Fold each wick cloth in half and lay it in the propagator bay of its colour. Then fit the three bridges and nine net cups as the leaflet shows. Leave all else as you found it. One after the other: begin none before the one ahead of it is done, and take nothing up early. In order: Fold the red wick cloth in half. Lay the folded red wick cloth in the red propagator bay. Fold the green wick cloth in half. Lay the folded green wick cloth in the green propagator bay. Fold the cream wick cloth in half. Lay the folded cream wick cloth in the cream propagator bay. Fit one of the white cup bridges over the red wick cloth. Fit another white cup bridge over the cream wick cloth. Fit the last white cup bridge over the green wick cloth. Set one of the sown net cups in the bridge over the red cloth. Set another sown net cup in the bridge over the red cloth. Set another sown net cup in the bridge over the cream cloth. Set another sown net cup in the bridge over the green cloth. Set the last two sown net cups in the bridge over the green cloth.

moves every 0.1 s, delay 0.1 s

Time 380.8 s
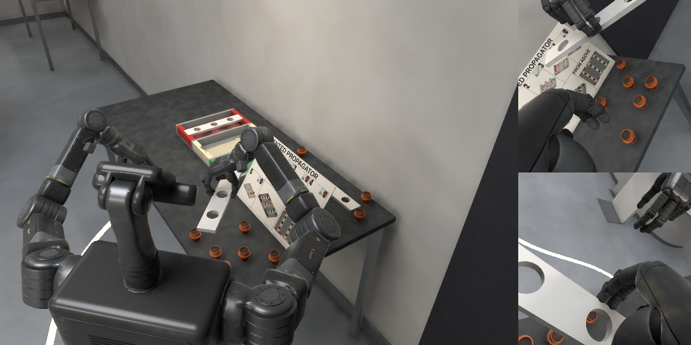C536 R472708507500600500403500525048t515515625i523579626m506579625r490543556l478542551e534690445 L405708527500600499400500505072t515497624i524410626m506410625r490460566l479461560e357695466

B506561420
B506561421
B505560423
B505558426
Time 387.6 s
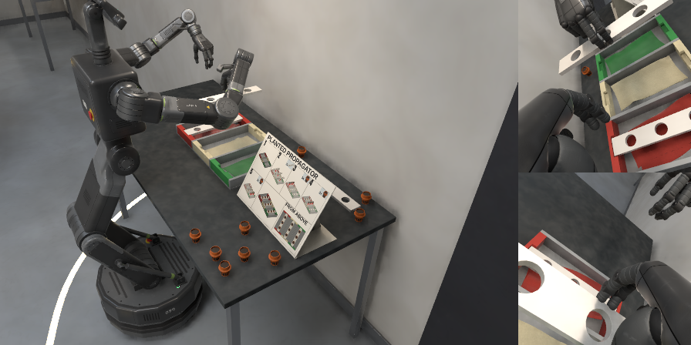C536 R468720700500600500447500585048t515515625i524578625m506578625r490543556l478542551e466696610 L432708761499600500431500572072t515497624i524410626m506410625r490460566l479461560e357695753

R500526497
R500525497
R500525496
R500525496
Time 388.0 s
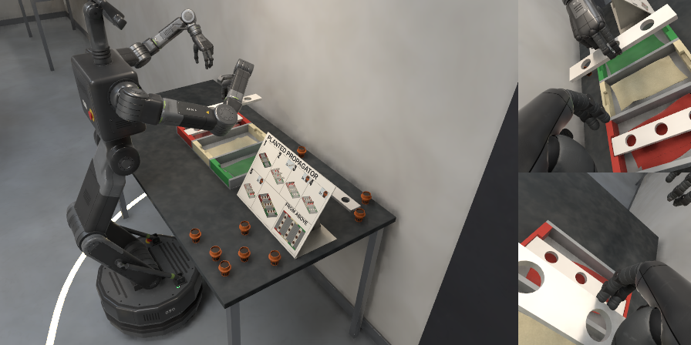C536 R468731699500600501446500584048t515515625i524578625m506578625r490543556l478542551e465702608 L432708761499600499431500572072t515497624i524410626m506410625r490460566l479461560e357695753

R500526496
R500526497
R501525497500500499500
R501525497
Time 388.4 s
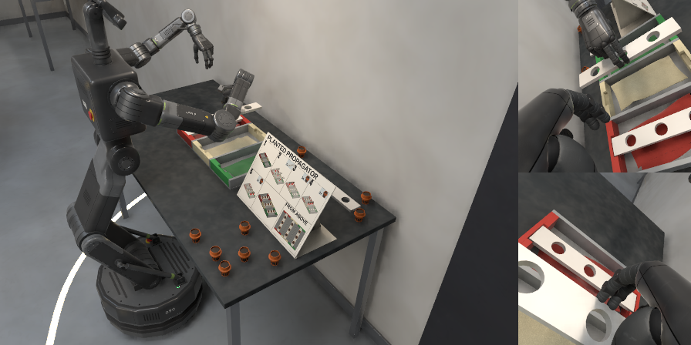C536 R468742698500600500446500584048t515515625i524578625m506578625r490543556l478542551e463707607 L432708761499600500431500572072t515497624i524410626m506410625r490460566l479461560e357695753

R500525497
R499525496
R500524497501499499500
R500523497e497507498
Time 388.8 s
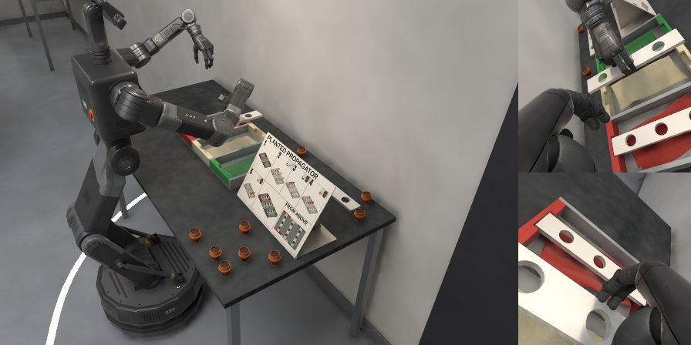C536 R468752698501600500446500584048t515515625i524578625m506578625r490543556l478542551e461712606 L432708761499600499431500572072t515497624i524410626m506410625r490460566l479461560e357695753

R500521497t500522496m500489497
R500519497
R500516498
R500514499
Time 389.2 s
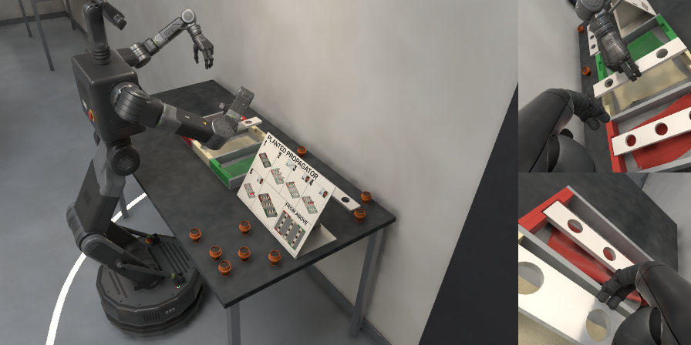C536 R469761697502600501446500584048t515515625i524578625m507578625r490543556l478542551e460715605 L432708761499600500431500572072t515497624i524410626m506410625r490460566l479461560e357695753

R500512498
R499512498
R499511499
R500510499
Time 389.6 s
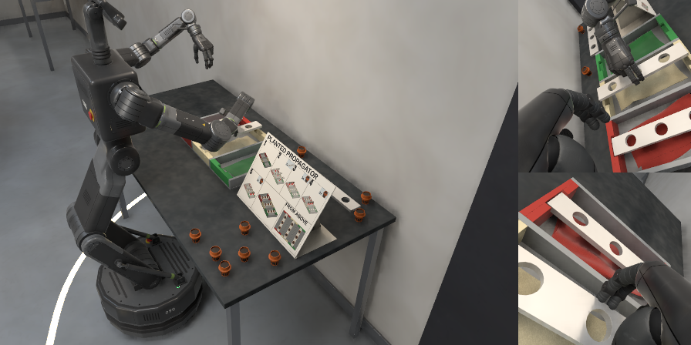C536 R469767697502600501446500584048t514515625i524578625m507578625r490543556l478542551e458717605 L432708761499600500431500572072t515497624i524410626m506410625r490460566l479461560e357695753

R500509499
R500509498t502522496
R499507499
R499505499
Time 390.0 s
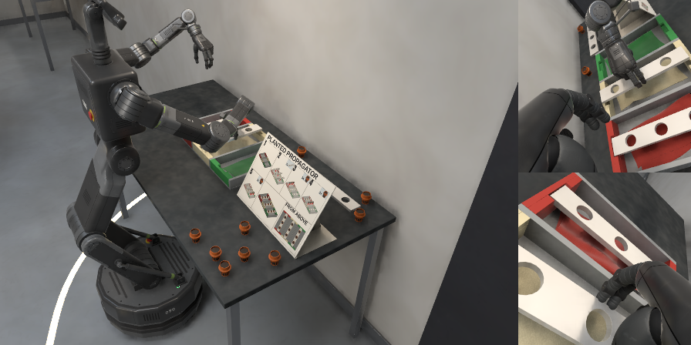C536 R469771697502600501446500584048t515515625i524578625m507578625r490543556l478542551e457719606 L432708761499600500431500572072t515497624i524410626m506410625r490460566l479461560e357695753

hold
hold
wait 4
R501498498
hold
